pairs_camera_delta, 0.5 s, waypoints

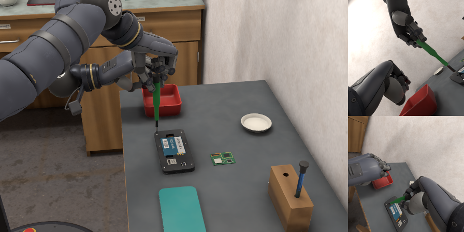R -37 -66 945, 9 85 52, 76 -40 51, 2, tips 15 35 124, 16 59 125, 6 45 63, -10 43 56, -22 42 50. L -37 -82 1072, 85 30 43, -50 68 53, 0, tips 21 -44 80, 18 -48 125, 6 -43 74, -10 -40 67, -22 -39 60. Base. Camera 1489, -1 -83 -56

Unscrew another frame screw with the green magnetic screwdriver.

R: position x=+0 y=+2 z=+1 rotation rx=+0.0 ry=-4.6 rz=-3.0 grip=-2 thumb thumb_x=+2 thumb_y=+17 thumb_z=-6 index index_x=+3 index_y=-17 index_z=-7 middle middle_x=+0 middle_y=+0 middle_z=+0 ring ring_x=+0 ring_y=-1 ring_z=+0 little little_x=+0 little_y=+0 little_z=+0 | L: position x=+0 y=+0 z=+0 thumb thumb_x=+0 thumb_y=+0 thumb_z=-1 index index_x=+0 index_y=+0 index_z=+0 middle middle_x=+0 middle_y=+0 middle_z=+0 ring ring_x=+0 ring_y=+0 ring_z=+0 little little_x=+0 little_y=+0 little_z=+0 | base forward=+0 left=+0 turn_left=+0.0
